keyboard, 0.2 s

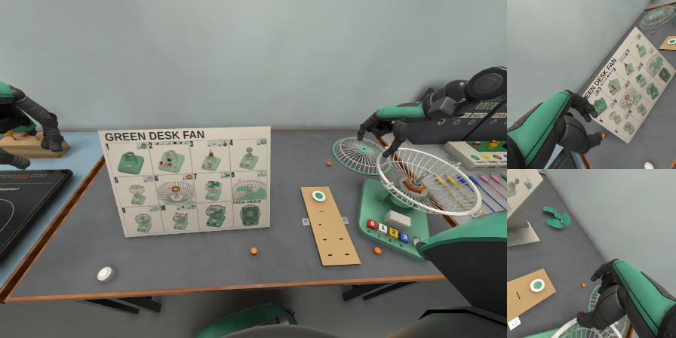R 336 303 390, 0 100 1, -51 -1 86, 42, tips 15 9 124, 15 87 125, 6 44 75, -10 40 66, -21 39 59. L -324 189 208, 0 100 0, -30 0 -95, 26, tips 15 -27 124, 24 -67 125, 6 -67 125, -10 -40 66, -21 -39 59. Base. Camera 529, 2 72 69, 100 -3 0

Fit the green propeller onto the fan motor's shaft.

R> a15 r3 w9 e1 x14 thumb 0 7 0 index 1 -9 0 middle 0 0 -1 L> x1
